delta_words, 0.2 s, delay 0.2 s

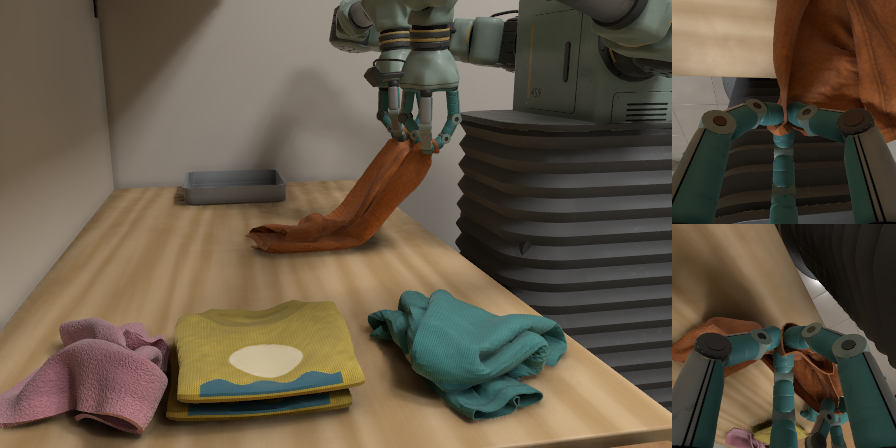R 120 120 1135, 9 99 -11, 65 -14 -75, 3, tips 0 -10 144, 8 4 143, -8 4 143. L 146 121 993, 4 99 13, -71 -6 70, 2, tips 0 10 144, 7 -4 143, -7 -4 143. Base. Camera 289, 0 24 97, 100 0 0

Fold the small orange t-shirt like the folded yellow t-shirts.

R up 9 tipaway 0 open 13t500520487i475486480m525486480 L left 1 up 9 tipaway 0 open 15t500480487i475514480m524514480 B500500500
